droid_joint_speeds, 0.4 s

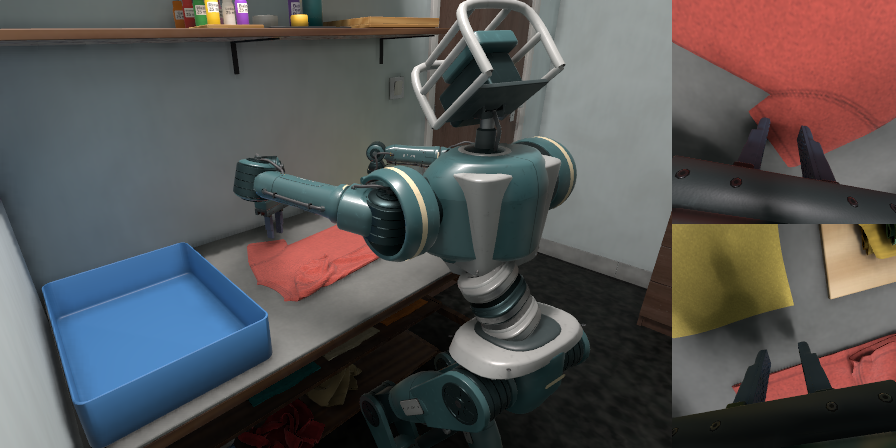R joints 82 22 -80 70 -97 97 -50, 548 -123 44, -7 -2 -100, -99 -12 7, 34. L joints 100 35 -110 68 -77 79 -120, 577 257 54, 0 0 -100, -48 87 0, 34. Torso joints 279. Base. Camera -517 669 570, 80 -46 -40, -51 -86 -4

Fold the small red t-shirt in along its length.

[0.02, -0.13, -0.01, -0.19, -0.02, -0.03, -0.10, 0.69, -0.02, -0.04, -0.01, -0.15, 0.03, 0.03, 0.40, 0.69, 0.000, 0.000, 0.000, 0.000]
